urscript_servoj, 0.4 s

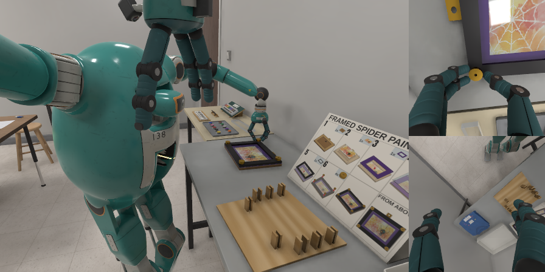R joints 95 80 -48 107 115 -115 -34, 370 -286 1195, 0 0 -100, 0 100 0, 126, tips 0 -75 146, 12 74 147, -12 74 147. L joints 4 88 -21 86 -89 66 -155, 314 599 806, 2 -2 -100, -89 -46 -1, 24, tips 0 21 145, 12 -21 147, -12 -19 147. Torso joints 486. Base. Camera 529 -545 1264, -39 84 -37, 91 42 -1
servoj([1.6503, 1.3988, -0.8338, 1.8607, 2.0036, -2.0084, -0.5878]) # right
rq_move(0) # right
set_thumb([0.000, -0.075, 0.146]) # right
set_index([0.012, 0.074, 0.147]) # right
set_middle([-0.012, 0.074, 0.147]) # right
servoj([0.0772, 1.5390, -0.3583, 1.5031, -1.5539, 1.1447, -2.7133]) # left
rq_move(207) # left
set_thumb([0.000, 0.021, 0.145]) # left
set_index([0.012, -0.021, 0.147]) # left
set_middle([-0.012, -0.019, 0.147]) # left
set_torso([0.486])
set_base([0.000, 0.000, 0.0000])

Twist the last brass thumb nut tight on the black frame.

servoj([1.6537, 1.4006, -0.8313, 1.8620, 2.0055, -2.0101, -0.5863]) # right
servoj([0.0762, 1.5330, -0.3393, 1.5047, -1.5633, 1.1664, -1.8250]) # left
rq_move(196) # left
set_thumb([0.000, 0.023, 0.145]) # left
set_index([0.012, -0.023, 0.147]) # left
set_middle([-0.012, -0.023, 0.147]) # left
set_base([0.000, 0.000, 0.0001])
